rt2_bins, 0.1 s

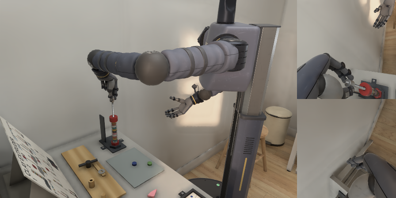R 272 -201 96, 94 32 11, 20 -25 -95, 96, tips 15 -12 123, 21 106 124, 4 106 125, -13 107 122, -28 104 102. L 530 116 263, 1 0 -100, 6 100 0, 10, tips 15 -32 124, 24 -56 126, 7 -58 125, -10 -43 56, -22 -42 50. Base. Camera 279 1027 638, 9 -92 -38, -100 -10 0

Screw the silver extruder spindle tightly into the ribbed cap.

0 128 128 128 128 128 128 0 128 128 128 128 128 128 128 128 128 128 128 128 128 128 128 127 128 128 128 128 90 255 128 128 128 128 128 128 128 128 128 128 128 128 128 128 128 128 128 128
